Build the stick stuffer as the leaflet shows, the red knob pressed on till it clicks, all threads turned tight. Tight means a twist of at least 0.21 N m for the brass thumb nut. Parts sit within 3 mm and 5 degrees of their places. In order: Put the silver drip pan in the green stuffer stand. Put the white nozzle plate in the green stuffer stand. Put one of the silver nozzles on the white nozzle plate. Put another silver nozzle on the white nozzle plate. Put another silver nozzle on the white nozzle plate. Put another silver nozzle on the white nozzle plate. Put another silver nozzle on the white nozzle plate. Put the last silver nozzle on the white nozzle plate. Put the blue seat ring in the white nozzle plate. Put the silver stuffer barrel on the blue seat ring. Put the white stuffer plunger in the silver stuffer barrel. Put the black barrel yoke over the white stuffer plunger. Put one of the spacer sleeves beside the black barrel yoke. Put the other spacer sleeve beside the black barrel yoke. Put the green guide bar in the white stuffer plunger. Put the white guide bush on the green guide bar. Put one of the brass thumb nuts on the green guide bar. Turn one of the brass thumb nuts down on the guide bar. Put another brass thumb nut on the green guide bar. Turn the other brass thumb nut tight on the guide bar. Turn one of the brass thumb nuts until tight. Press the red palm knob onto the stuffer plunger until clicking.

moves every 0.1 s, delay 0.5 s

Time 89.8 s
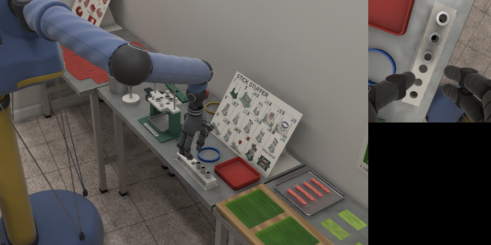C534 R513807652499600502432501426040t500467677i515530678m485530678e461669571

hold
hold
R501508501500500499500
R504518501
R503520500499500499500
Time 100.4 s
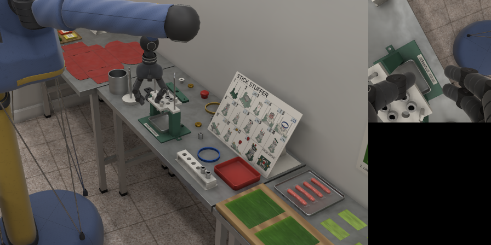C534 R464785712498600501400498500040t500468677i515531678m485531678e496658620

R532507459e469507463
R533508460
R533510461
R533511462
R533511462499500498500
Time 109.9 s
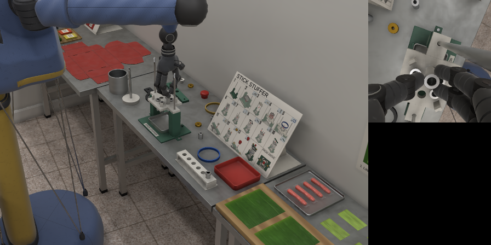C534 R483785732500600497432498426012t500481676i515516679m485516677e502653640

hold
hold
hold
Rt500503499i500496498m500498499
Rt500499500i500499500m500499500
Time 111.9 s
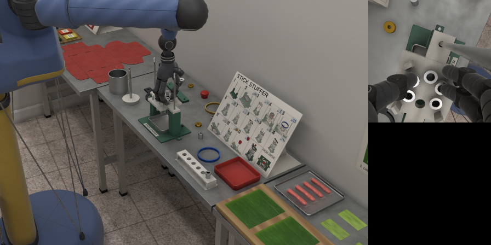C534 R483793732501600497432499426035t500470676i515527678m485528678e503658642

R497475500t500498500
R492469498t500505499
R483472492t500507499e495484488
R472481482e494490481
R467492471e492500471
R470502461500500501500e487507460
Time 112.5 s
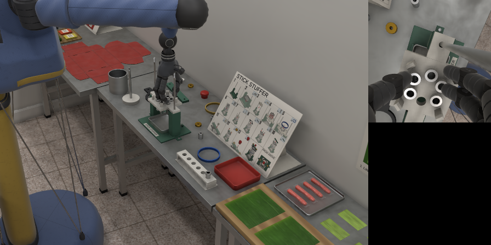C534 R483789732501600497432499426046t500461678i515530678m485530678e503656641

R480507454
R491509450
R500510449
R507511449500500501500e466513436
R513510451e462511436
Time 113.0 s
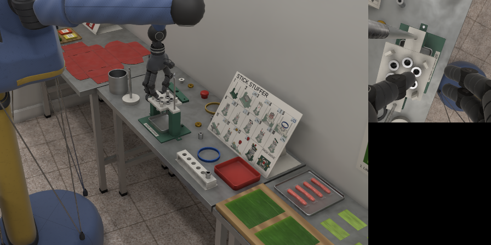C534 R472780722501600498432499426040t500468677i515531678m485531678e500650633

R519510453500501500500e461513443
R523511455e461514448
R526510457500500500500e462512454
R528510458e465510461
R530511460501500499500
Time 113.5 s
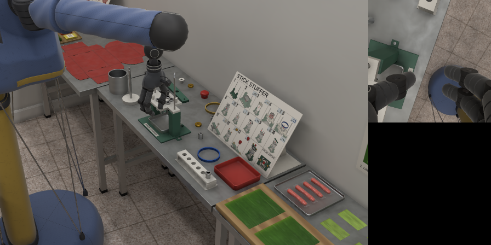C534 R471785695500600499432499426040t500468677i515531678m485531678e487657602

R532511462e470516471
R533511462
R534511463
R536512465500500499500
R536513466
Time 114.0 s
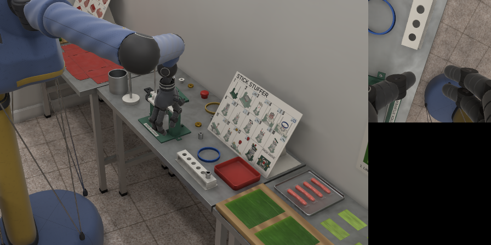C534 R486792671499600500432499427040t500468677i515531678m485531678e467663577

R537513467500501499500
R537514470
R534515473500500499500
R527513480
R517510487500500499500
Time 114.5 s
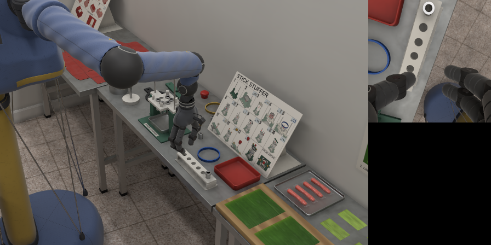C534 R505799650499600501432500427040t500468677i515531678m485531678e455669566

R509506494
R503501498
hold
hold
hold
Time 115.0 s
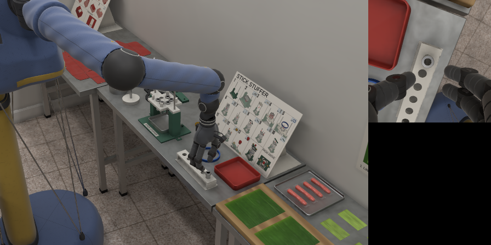C534 R523808636499600501432500427040t500468677i515531678m485531678e456670567

R501509501
R504519502500500499500
R503521502
R500516501
R499508500
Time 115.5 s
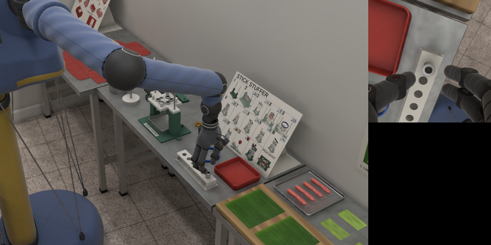C534 R525809635500600501432501427040t500468677i515531678m485531678e456671567

hold
hold
hold
Rt500505500i500495500m500496500
Ri500494500m500495500
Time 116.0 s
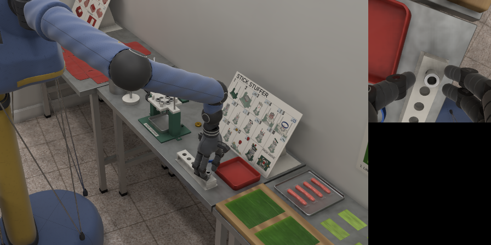C534 R526818635500600501432501427040t500468677i515531678m485531678e460673571

Rt500506500m500495500
Rt500506500i500494500m500495500
Rt500505500i500494500m500495500
Rt500505500i500494500m500495500
Rt500505500i500494500m500495500
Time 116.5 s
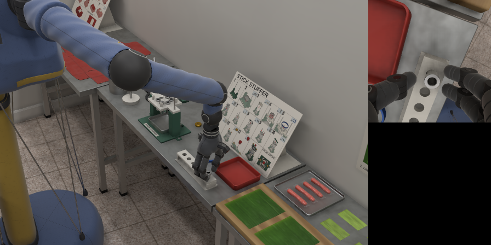C534 R527818635501600501432502427036t500470677i515529678m485529678e460673571

Rt500505500i500494500m500495500
Rt500505500i500494500m500495500
Rt500501500i500499500m500498500
Rt500503499i500498499m500498499
Rt500506497i500496498m500496498
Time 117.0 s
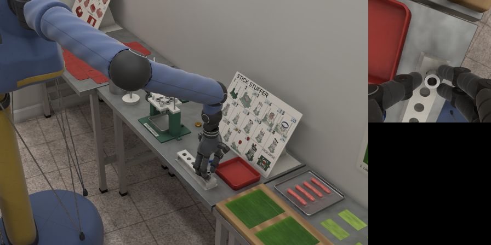C534 R527818635501600501432502427020t500478677i515520678m485521678e460673571

Rt500509496i500494497m500494497
Rm500494498
Ri500494498m500493498
hold
hold
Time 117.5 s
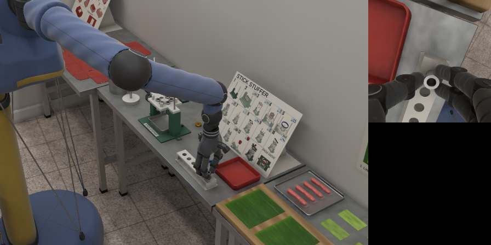C534 R527818635501600501432502427014t500481677i515517679m485519678e460673571

R498488500
R498478500
R498473501
R497474502
R492480507
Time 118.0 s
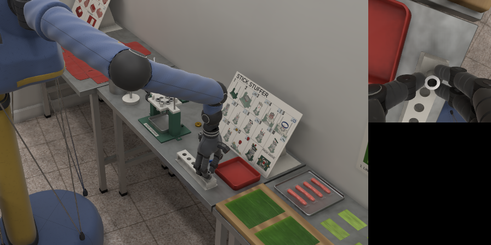C534 R527818635501600501432502427012t500483676i515515678m485518678e460673571

R484486513
R474488521
R466487528
R461487532
R459487535e504497502
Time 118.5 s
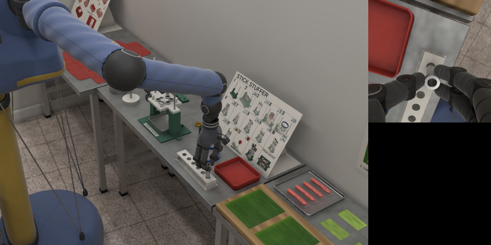C534 R526808636501600502432502427012t500483676i515515678m485518678e456671567

R460488536500501500500
R461488536500502501500
R462488536500504501500
R463487537500505501500
R464486539500506501500e521496518
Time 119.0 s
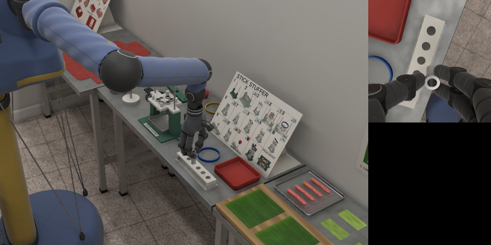C534 R510802649502600501432502427012t500483676i515515678m485518678e454671566

R466485540500507501500e524493523
R468484541500507501500e527494527
R469484542500508501500e529495531
R472482544500508501500e531493536
R476481545500508501500e532493541
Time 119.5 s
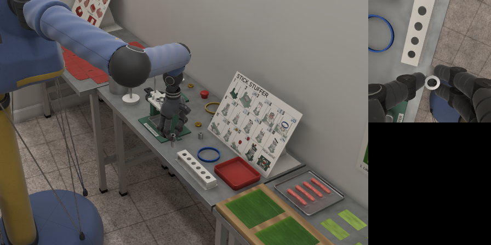C534 R489795668502600501427502432012t500483676i515515678m485518678e460670571

R480481546500508500500e532490545
R484480548500509500500
R488479549500509501500
R493479550500508501500e526477553
R500480550500508501500e522469554
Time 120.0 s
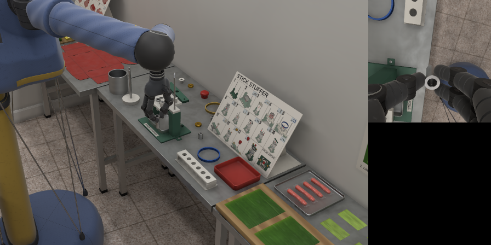C534 R473787691501600501418501443012t500483676i515515678m485518678e477666588

R506481550500508500500e517475551
R511484549500507500500e514486542
R516489547500506500500e512493537
R519500540501505500500e509501530
R517511531501504500500e507509522
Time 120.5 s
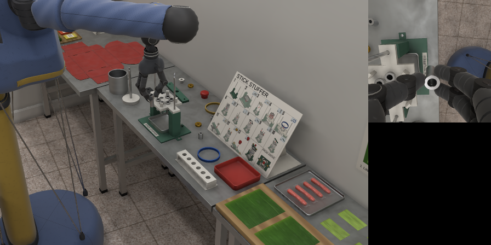C534 R467777717500600500410500457012t500483676i515515678m485518678e495658618

R511515518501503500500t500507498m500492497e504512512
R504514507501502500500
R500508501
hold
R498499501500500499500
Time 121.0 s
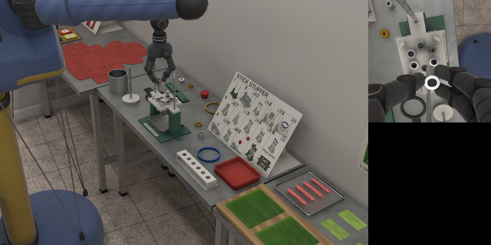C534 R475773741499600500405499468012t500483676i515515678m485518678e503649644

hold
hold
hold
R496506498501500500500
R493513496502500500500
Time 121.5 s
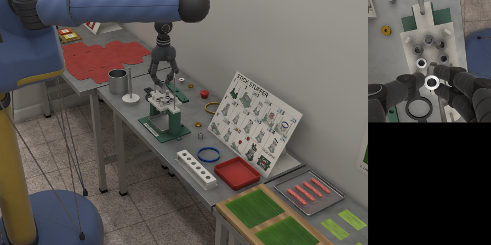C534 R477778744499600501405499470012t500482677i515515678m485518678e504653648

R494514497
R497511500501500500500
R499508501
R498508500
R498512500
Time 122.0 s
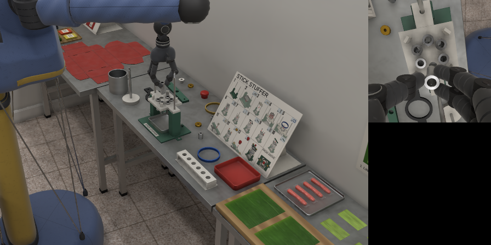C534 R476781744499600501405500470012t500482677i515515678m485518678e504654648

R499515501e501509500
R499514501
R498511501
R498506500
Rm500494498
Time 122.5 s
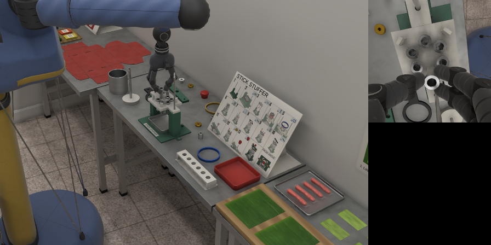C534 R476787744499600503405500470012t500482677i515515678m485518678e505659647

hold
hold
Rt500504499i500497499m500497499
Rt500499500i500499500m500499500
Rt500498500i500502500m500501500
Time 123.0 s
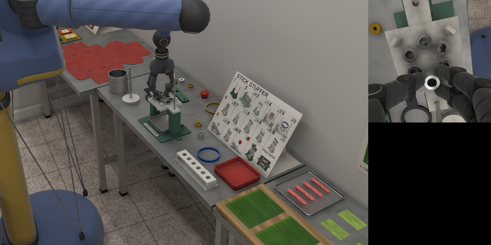C534 R476793744499600503404500470011t500483676i515515678m485518678e505663648

Rt500497500i500503500m500502500
Rt500496500i500505500m500504499
Rt500491501i500511501m500508500
Rt500488501i500513501m500509500
Rt500488501i500513501m500504500
Rt500490501i500511501
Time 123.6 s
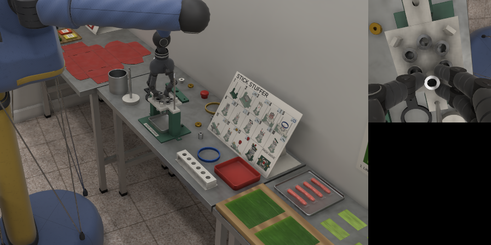C534 R476793744499600503404500470013t500482676i515515678m485519678e505663648

Rt500493501
hold
hold
Ri500502501
Rt500498501
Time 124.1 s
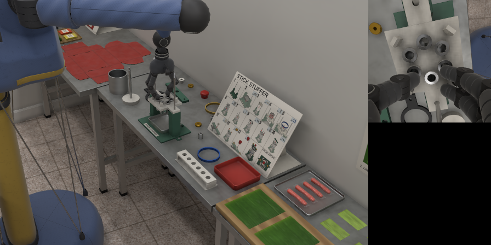C534 R476793744499600503405500470031t500473676i515526677m485528678e505663648

Ri500500501
Rt500499501
Rt500500501i500499501
Ri500499501
R499500500t500495501i500504501m500505500
R499492500t500484500i500514500m500514500
R499482500t500473499i500526499m500522500
R500474498t500473499i500527499m500526500
R501472494t500477499i500525499m500528500
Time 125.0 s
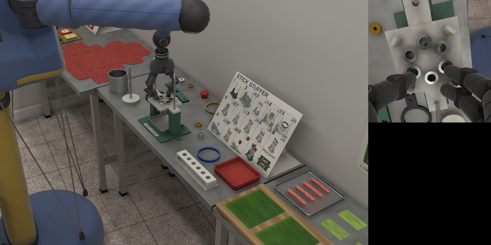C534 R476793744499600503404500470038t500469677i515530678m485528678e505663648

R507471482t500486500e491482473
R513473470i500508500e487483457
R519479462e483489449
R522486458e481495448
R523496457499502500500e480503449
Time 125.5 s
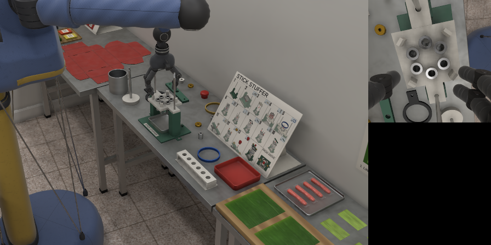C534 R476785743499600503405500470090t500441677i515556678m485552678e504660646

R525502458499505500500e480506454
R525510459499507500500e480510457
R526514461499507500500e482512464
R526520463499508500500e484515470
R527524466499509499500e486514474
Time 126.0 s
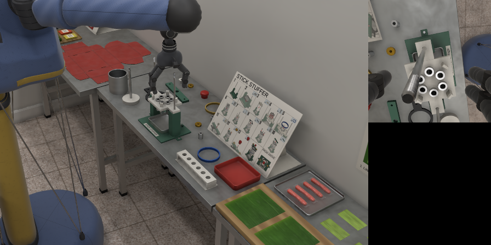C534 R486775724499600503404501470114t500431677i515568678m485567678e497652624

R527528469499509499500e489514480
R527529472500509499500
R527532474500509499500
R527535477499509499500
R526537480499509499500
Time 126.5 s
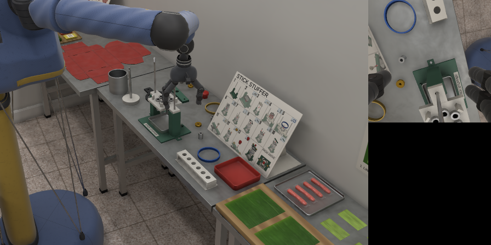C534 R501783703499600502401499484114t500431677i515568678m485567678e487657603

R525538483500508499500e503515503
R523537487500507498500
R520534491500505498500
R512527495500504499500
R505518498
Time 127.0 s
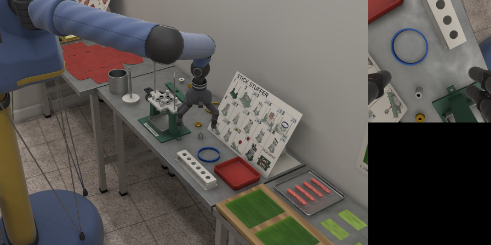C534 R517801688499600502400499500114t500431677i515568678m485567678e484665597

R501508501
hold
hold
hold
hold
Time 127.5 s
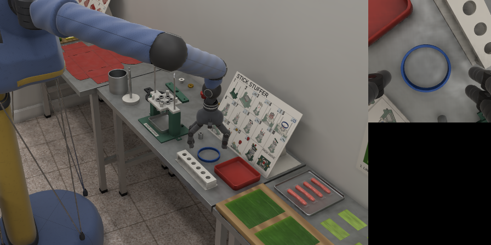C534 R527820683499600501401499511114t500431677i515568678m485567678e486673601

R502509501500501499500
R503519502e507509512
R502521502500500499500
R501516501
R499508500
R498501500
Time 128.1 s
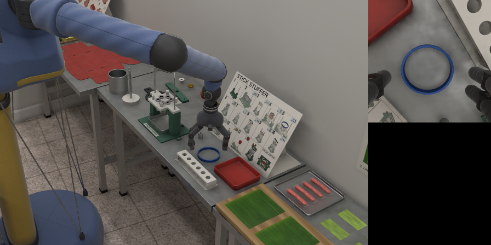C534 R527821683500600502401499511114t500431677i515568678m485567678e486674601

hold
hold
Rt500507500i500496500m500496500
Ri500495500m500495500
hold
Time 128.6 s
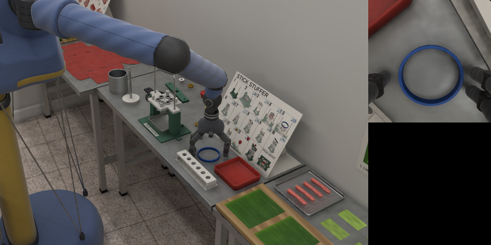C534 R529830683500600502401500512114t500431677i515568678m485568678e488678605

Rt500503500i500494500m500494500
Ri500494500m500494500
Ri500494500m500494500
Rt500503500i500493500m500494500
Rm500494501
Rt500504500i500493501m500493501
Rt500504500i500493501
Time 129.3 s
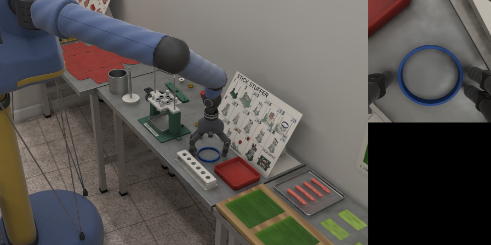C534 R529830683500600502401500512104t500436676i515563677m485562678e488678605

hold
Rt500499500i500494500m500495500
Rt500498500i500499500m500495500
Rm500495500
Rm500495500
Rm500495500
Rm500495500
Rm500495500
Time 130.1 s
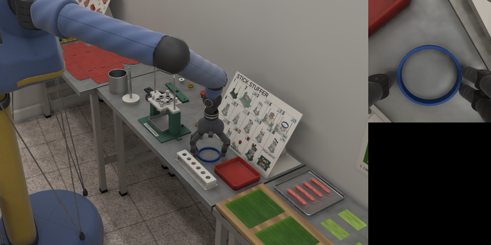C534 R529830683500600502401499512094t500439676i515555678m485556678e488678605

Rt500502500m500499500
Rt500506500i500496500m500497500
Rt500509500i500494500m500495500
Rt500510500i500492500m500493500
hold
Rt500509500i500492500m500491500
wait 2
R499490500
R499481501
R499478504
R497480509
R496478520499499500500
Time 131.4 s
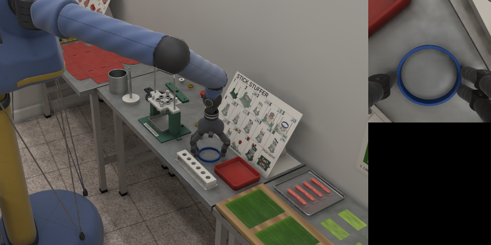C534 R529830683500600502401500512090t500441676i515555678m485553678e488678605

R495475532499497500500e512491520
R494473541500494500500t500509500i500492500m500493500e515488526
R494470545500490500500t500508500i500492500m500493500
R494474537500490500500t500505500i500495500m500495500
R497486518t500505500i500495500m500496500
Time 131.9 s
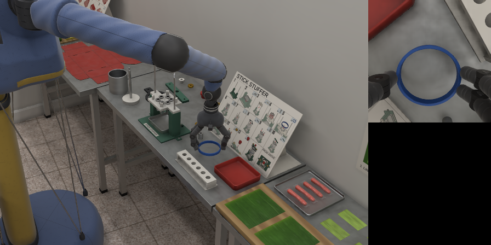C534 R528821686501600502401501512086t500443676i515553678m485550678e487675603

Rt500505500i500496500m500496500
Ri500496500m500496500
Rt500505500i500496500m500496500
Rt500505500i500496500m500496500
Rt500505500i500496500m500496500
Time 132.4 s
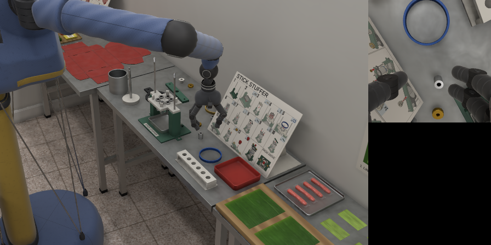C534 R526808705501600502400501498062t500456676i515542678m485540678e494668614

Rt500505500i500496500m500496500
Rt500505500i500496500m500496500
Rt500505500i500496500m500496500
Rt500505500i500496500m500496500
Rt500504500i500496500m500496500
